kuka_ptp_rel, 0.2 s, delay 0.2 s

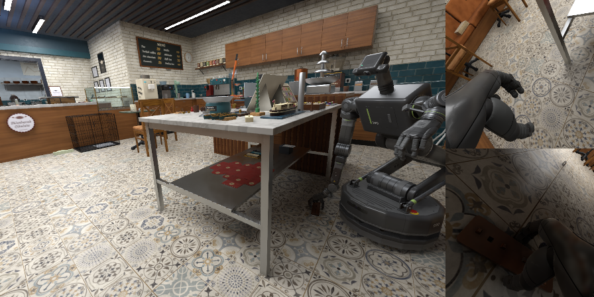R joints 25 8 -30 19 -89 -32 162, 266 -321 14, 0 -1 -100, 71 -71 1, 69, tips 15 4 124, 23 87 125, 6 89 125, -10 40 66, -21 39 59. L joints 72 94 -33 139 70 -69 51, 481 332 682, 0 1 -100, -100 0 0, 56, tips 15 -11 124, 24 -82 125, 7 -82 125, -10 -40 66, -21 -39 59. Torso joints 11. Base. Camera 1341 816 934, -25 -93 -27, -96 27 -4

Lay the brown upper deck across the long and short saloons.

R: PTP_REL {A1 -0.12, A2 0.07, A3 0.16, A4 0.32, A5 0.12, A6 0.05, A7 -0.29}
R: GRIP(52.3)
R: SET_index({index_x 0.0, index_y -2.9, index_z 0.0})
R: SET_middle({middle_x 0.0, middle_y -1.3, middle_z 0.0})
L: PTP_REL {A1 0.04, A2 -0.09, A3 0.07, A4 0.01, A5 0.01, A6 -0.14, A7 0.00}
L: GRIP(55.9)
